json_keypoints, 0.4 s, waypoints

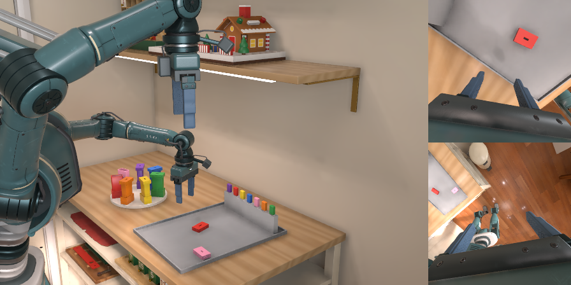R 388 -283 540, 0 0 -100, 0 -100 0, 110. L 494 355 92, -1 1 -100, -69 -72 0, 65. Base. Camera 245 -1128 737, 23 93 -28, 97 -24 -1
{"right": {"points": [388.3, -283.4, 659.9, 388.4, -218.5, 539.8, 388.3, -348.5, 539.9]}, "left": {"points": [494.9, 353.9, 211.5, 464.8, 324.1, 91.5, 523.8, 385.3, 91.6]}, "base": [0.0, 0.0, 0.000]}

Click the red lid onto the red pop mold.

{"right": {"points": [388.1, -283.3, 659.6, 388.1, -218.4, 539.5, 388.1, -348.4, 539.6]}, "left": {"points": [527.8, 257.3, 159.0, 493.5, 231.9, 39.0, 561.6, 282.9, 38.9]}}
